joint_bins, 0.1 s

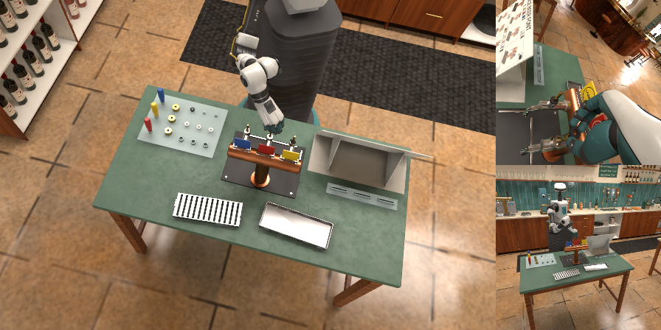R joints 34 25 103 42 -98 -12, 546 -305 287, 3 2 -100, 90 43 4, 14, tips 16 32 124, 23 61 125, 7 60 124, -10 43 56, -22 42 51. Torso joints 437. Base. Camera 1275 -680 1552, -42 17 -89, 27 96 6

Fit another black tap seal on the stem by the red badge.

127 128 128 127 129 127 0 128 127 128 128 128 128 128 128 128 128 128 129 128 128 128 128 128 128 128
